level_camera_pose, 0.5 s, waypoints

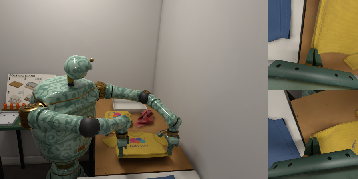R -26 790 1047, 1 100 -2, -16 2 99, 4. L 269 790 1096, -2 100 -3, -14 3 99, 4. Base. Camera 878, 2 34 94, 100 -7 0
R494697512501600498484502599004 L567697524498600497486503599004 B500500500

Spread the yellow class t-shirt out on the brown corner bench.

R491683512501600496487504599001 L565682524500600491486509599001
